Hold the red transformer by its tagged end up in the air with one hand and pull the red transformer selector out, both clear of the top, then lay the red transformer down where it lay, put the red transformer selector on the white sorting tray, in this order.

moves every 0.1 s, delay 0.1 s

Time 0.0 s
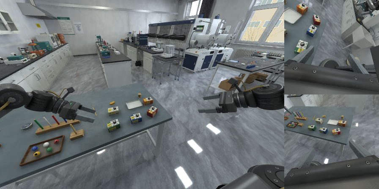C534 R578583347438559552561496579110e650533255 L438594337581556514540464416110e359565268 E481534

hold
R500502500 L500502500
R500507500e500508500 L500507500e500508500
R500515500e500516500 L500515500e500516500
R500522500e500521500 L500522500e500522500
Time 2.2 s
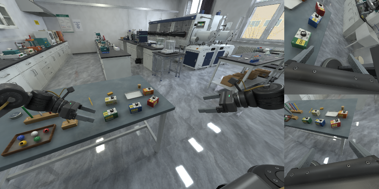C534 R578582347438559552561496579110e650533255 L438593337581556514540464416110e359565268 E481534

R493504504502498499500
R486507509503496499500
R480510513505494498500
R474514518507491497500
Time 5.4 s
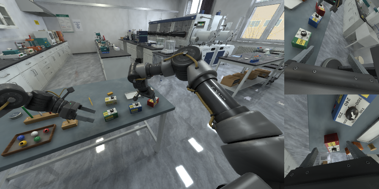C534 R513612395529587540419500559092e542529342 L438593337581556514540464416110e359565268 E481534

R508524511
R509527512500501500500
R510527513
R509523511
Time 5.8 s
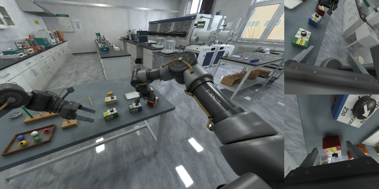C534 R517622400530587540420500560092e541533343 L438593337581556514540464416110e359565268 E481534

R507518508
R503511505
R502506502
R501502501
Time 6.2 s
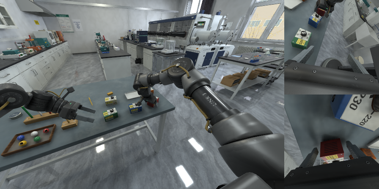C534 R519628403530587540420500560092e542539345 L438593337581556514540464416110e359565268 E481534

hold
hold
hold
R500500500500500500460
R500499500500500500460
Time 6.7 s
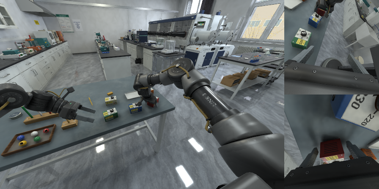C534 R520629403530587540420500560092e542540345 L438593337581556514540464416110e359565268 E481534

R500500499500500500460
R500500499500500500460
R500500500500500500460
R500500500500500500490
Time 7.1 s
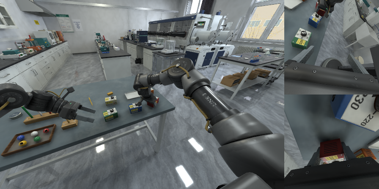C534 R519629403530587540420500560060e542540345 L438593337581556514540464416110e359565268 E481534

R500500500500500500490
R500500500500500500490
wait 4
R501496500 L501498501498498501460
R501491500 L503496503495496502460
R500480500 L507492506491493503460
R500471499 L510489508487490505460
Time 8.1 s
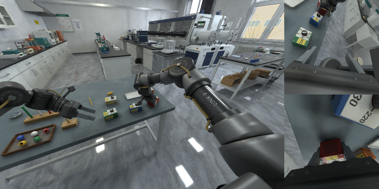C534 R520627403530587539420500560060e543539344 L439592338580558515544460419087e360564269 E481534

R499463498 L512486509483487507466
R497462497501498500500 L513484511481485508500e521468523
R493467492502494499500 L514484512481483508500e524461521
R488474486503489499500 L514484512481482509500e524457518
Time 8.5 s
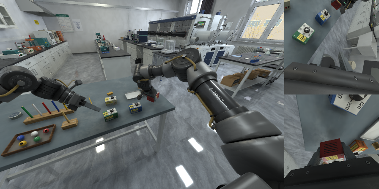C534 R519613402528587540419500558060e544531343 L444587343571569513562448441046e367555277 E481534

R481482478504484499500 L514484511483481509500e527456516
R475486473505479499500 L513482512484480509500e530455514
R473490470505477499500 L513483511484480508500e534457513
R472490470506477498500 L513483512485480508500e538459512
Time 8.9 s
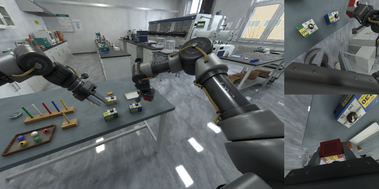C534 R511608395520584550408498539060e548522340 L449581347559580512579446471046e378537284 E481534

R471491469507477497500 L513483512486479509500e542458510
R472491469508477497500 L513483511487478509500e545460508
R471491469509477496500 L513483511488478509500e549463506
R472490469510478496500 L513484512489478509500e554467505
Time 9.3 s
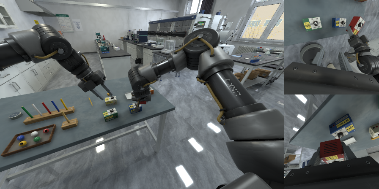C534 R498604380501578563400500501060e547516337 L455573353544589510589455513046e396520288 E481534

R472491469510479495500 L513485511490479509500e555472503
R472491469511479495500 L513488508491480508500e553481504
R471490469512479495500 L513494503494484507500e539488502
R472490469513480495500 L513501498496489505500e521494499
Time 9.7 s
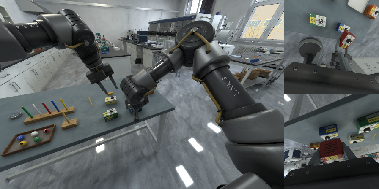C534 R486600368484568572405510470060e539512333 L460568357530595507584470545046e418508290 E481534

R473490471513482495500e462490480 L512507493e505499500
R477492475511485495500e461486473 L510510491500498501500
R484494482508490496500e469488477 L507510492
R491496489505494498500e481495486 L504506495500500500500
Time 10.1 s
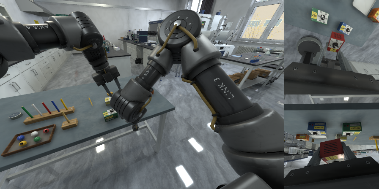C534 R476597357471557577416523451060e525507325 L465571355526596507582474552046e423507290 E481534

R497497495503497500500e492499494 L503503498
Re497500497
hold
hold
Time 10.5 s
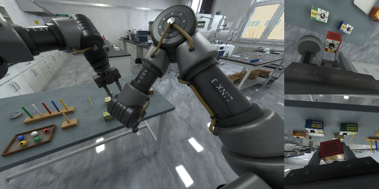C534 R474597355468555577418525448060e520506321 L466572354526596507582474552046e421508290 E481534

hold
hold
L500499499
hold
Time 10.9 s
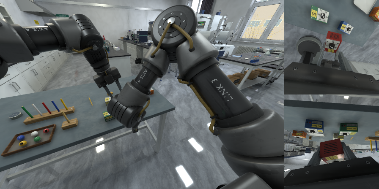C534 R474597355468555577418525448060e520506322 L466572354526596507582474552046e421508291 E481534

L500499498
hold
hold
R500498499
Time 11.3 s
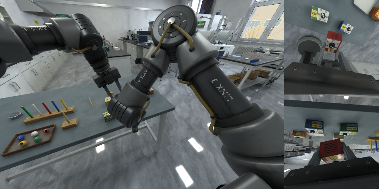C534 R474597355468555577418525448060e520506322 L466572354526596507582474551046e421508290 E481534

L501501500
L501504500
L502510500
L504516501
R500498500 L505518501
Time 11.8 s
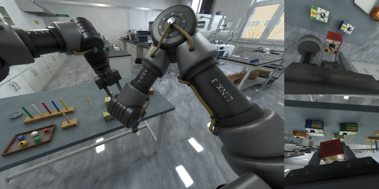C534 R474597355468555577418525448060e520506322 L467575354526596507582474551046e420509291 E481534

L506518501
L505515501
L504511500
L502507500
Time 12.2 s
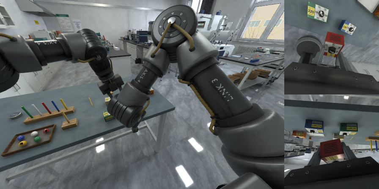C534 R474597355468555577418525448060e520506322 L469581355526596507582474551046e420514294 E481534

L501504499
L501503499
hold
hold
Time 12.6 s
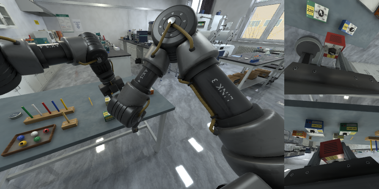C534 R474597355468555577418525448060e520506322 L469584355526596507582474552046e419515294 E481534

hold
L500499499500500500460
L500499499500500500460
L500499500500500500460
L500500500500500500466
hold
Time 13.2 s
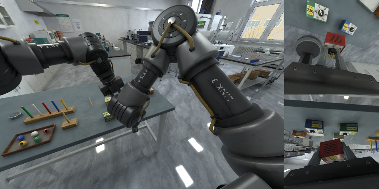C534 R474597355468555577418525448060e520506322 L469584355526596507582474552023e419515294 E481534

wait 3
L500499499
L500497498
L500495497
L500494496
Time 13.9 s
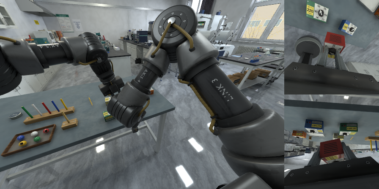C534 R474596355468555577418525448060e520506321 L469584355526596507582474552023e419515294 E481534

L500492495
L501491494
L501488493
L501485492
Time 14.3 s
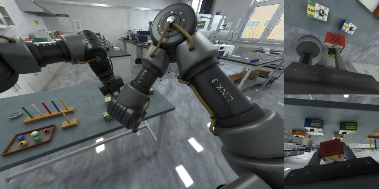C534 R474596354467554578418525448060e519506321 L469582354526596508582474552023e419514294 E481534

L501482490
L500479490
L500480491
L500484493
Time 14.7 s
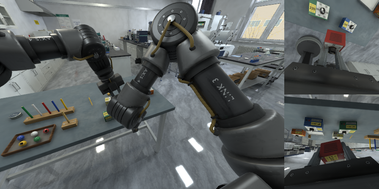C534 R473595354467553578419526448060e519505321 L470578351525596507582475551024e418511292 E481534

hold
hold
hold
L500499499
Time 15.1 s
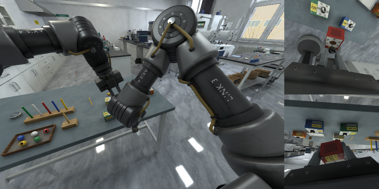C534 R474597355468555577418525448060e520506322 L470574349526596507582474552022e417509290 E481534

hold
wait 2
R503499502499502501500 L497496503
R507500507497504502500 L493492507
R513503514493508504500 L486485515
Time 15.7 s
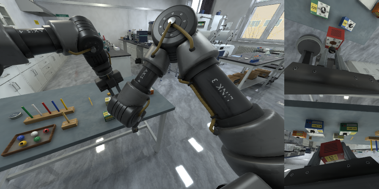C534 R474597355469556577418525449060e521506322 L469574350526596507582474551022e418509290 E481534

R519505521489512506500 L481480522
R525506526486516507500 L478477527502500500500
R528507529485518507500 L478479527505500501500
R528506529485520507500 L484487522511500501500
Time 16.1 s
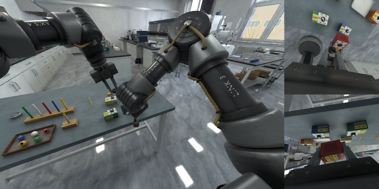C534 R482599363478565572409512461060e534508329 L462566358526596508582474551022e426506290 E481534

R528506529486521507500e532507511 L490496517516501501500
R527506529487521506500e525508509 L497504511522501501500
R527506529488522505500 L503509508526501502500
R529506530488523504500 L507510506528501502500
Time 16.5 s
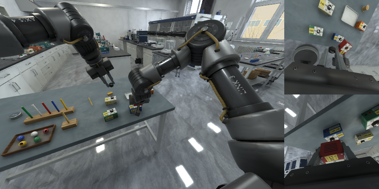C534 R494603376491579561401497489060e549512335 L457564366524593527583466544022e416507288 E481534

R529505529489523503500 L509511505527501502500
R523503522493518502500 L507508503521501502500
R510500510 L503504501511501501500
R502498501500502500500 L500500499
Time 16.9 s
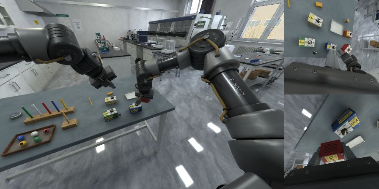C534 R505606388504588547403493521060e553517338 L460569369522578559585455528000e400511285 E481534

hold
hold
hold
hold
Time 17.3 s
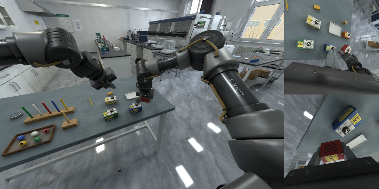C534 R506606388505588547403493523060e553517338 L460569369522576561585454526000e399512286 E481534

hold
hold
hold
hold
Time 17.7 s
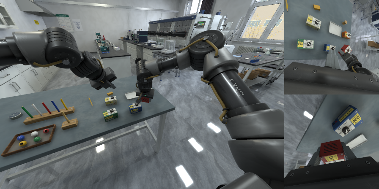C534 R506606388505588547403493523060e553517338 L460569369522576561585454526000e399512285 E481534

hold
hold
hold
hold
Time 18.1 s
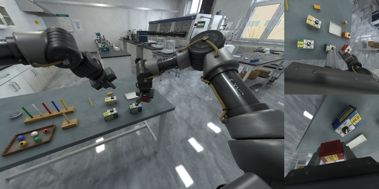C534 R505606388505588547403493523060e553517338 L460569369522576561585455526000e399512285 E481534

hold
hold
hold
hold
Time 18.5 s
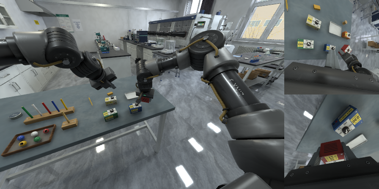C534 R505606388505588547403493523060e553517338 L460569369522576561585455526000e399512285 E481534

hold
hold
hold
hold
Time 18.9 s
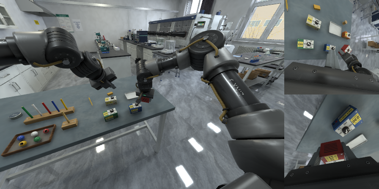C534 R505606388505588547403493523060e553517338 L460569369522576561585455526000e399512285 E481534

R503499502500503500500
R507500506498506500500
R512501513496510500500
R518503519495515500500
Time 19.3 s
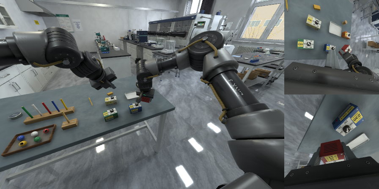C534 R506607389506589546404493526060e553518339 L460569369522576561585455526000e399512286 E481534

R522506523494519500500
R523508524494520499500
R518514520496516499500
R512521514498511499500
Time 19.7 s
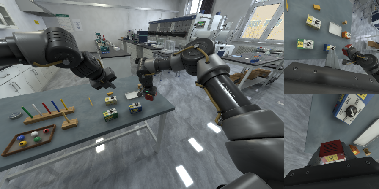C534 R515610399516593533414497551060e549524341 L460569369522576561585455526000e399512285 E481534

R506527506499506499500
R503530502
R501528500501501500500
R500522499
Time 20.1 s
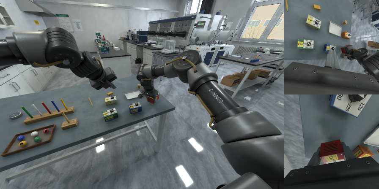C534 R519622403520594528420500560060e545533344 L460569369522576561585455526000e399512285 E481534

R500514499
R500508499
R500504499
R500501499
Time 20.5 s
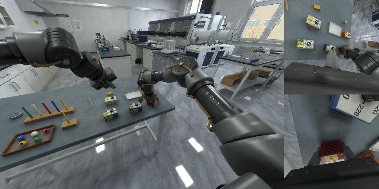C534 R519630403520594528420499560060e545538345 L460569369522576561585455526000e399512285 E481534

hold
hold
E507503
E528512
E560526
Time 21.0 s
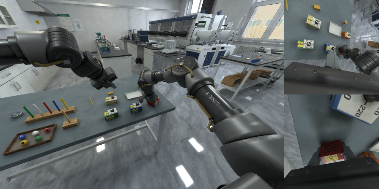C534 R521630403521594528421499561060e547539345 L462569369523576560585455525000e400512287 E482534

E594540
E622552
E638559
E642561
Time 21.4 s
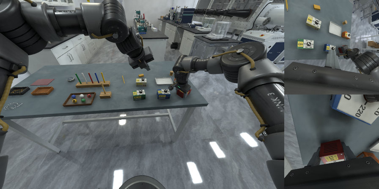C544 R588626381530594517451499587060e588535318 L520565374545576547588455490000e431508322 E505544

E632557
E610547
E577533
hold
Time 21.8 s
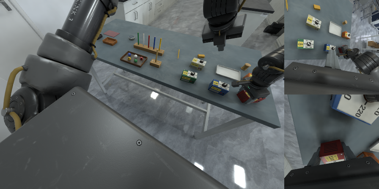C557 R649622323535594501499499600060e620531267 L586561349562576520573455449000e483504346 E534556

hold
hold
hold
hold
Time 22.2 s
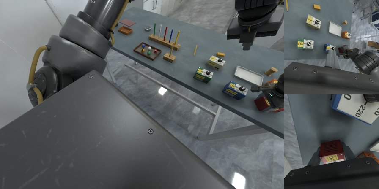C560 R661621301534594496514499599060e624530250 L603560335564576510565455439000e500503348 E542560

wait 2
R499498500
hold
R500498500
hold
R500500500500500500525 L498500499500500500540
L495504499500500500540
R500500500500500499500 L490511499499500501540
